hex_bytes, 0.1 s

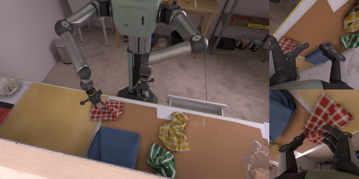R -234 997 613, 19 98 -5, -58 16 80, 49, tips 0 -34 145, 23 32 146, 0 32 146, -23 32 146. L 56 964 664, -7 95 -32, 59 -21 -78, 28, tips 0 24 145, 23 -101 130, 0 -22 147, -23 -102 129. Base. Camera 1979, 0 79 61, 100 -1 0

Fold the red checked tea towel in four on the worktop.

7DC79581482A7D47849AE8008008008008008008008008008008008007B17558587EE7EF766C6E800800800800800800800800800800800800800800800
